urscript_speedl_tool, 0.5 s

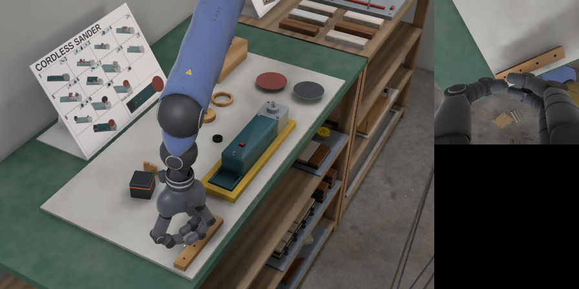R -83 1081 981, -1 100 0, 85 0 52, 0, tips 0 -12 158, 15 9 159, -15 12 161. Base. Camera 1158, 0 63 77, 100 0 0

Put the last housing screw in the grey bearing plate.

speedl(in_tool([0.118, 0.165, -0.108, 0.00, 0.12, 0.02]), a=5)
rq_move(255)
set_thumb([0.000, 0.000, 0.000])
set_index([0.000, 0.000, 0.000])
set_middle([0.000, 0.000, 0.000])
set_base([0.000, 0.000, 0.000])
